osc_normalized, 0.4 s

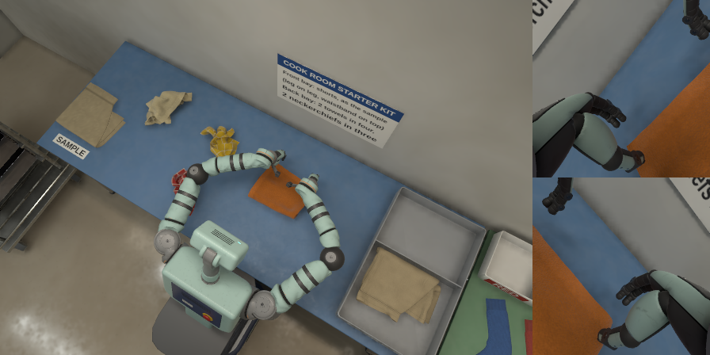R 678 -130 71, -9 0 -100, 100 -1 -9, 47, tips 13 9 104, 18 69 105, 3 69 105. L 700 49 72, -9 0 -100, -99 13 9, 47, tips 13 -10 104, 18 -69 105, 3 -69 105. Base. Camera 120 -281 1707, 28 20 -94, 52 -85 -2

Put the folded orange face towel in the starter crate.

[0.029, 0.040, -0.140, -0.002, 0.046, -0.057, -0.08, 0.001, -0.015, 0.000, 0.000, 0.009, 0.000, 0.000, -0.002, 0.000, 0.015, -0.049, -0.140, 0.001, 0.034, 0.006, -0.08, 0.001, 0.016, 0.000, 0.000, -0.006, 0.000, 0.000, 0.007, 0.000, 0.000, 0.000, 0.000]
